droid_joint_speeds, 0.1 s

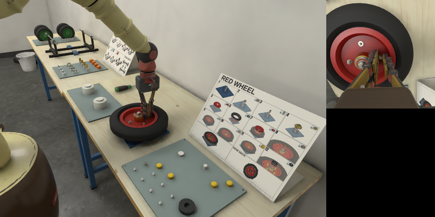R joints -27 24 26 86 0 44 -77, 571 281 67, 0 0 -100, 97 25 0, 12. Torso joints 235. Base. Camera 461 -579 612, 18 84 -52, 98 -19 3

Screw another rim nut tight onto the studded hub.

[0.00, -0.02, 0.02, 0.02, -0.02, -0.05, 0.20, 0.91, 0.000, 0.000, 0.000, 0.00]
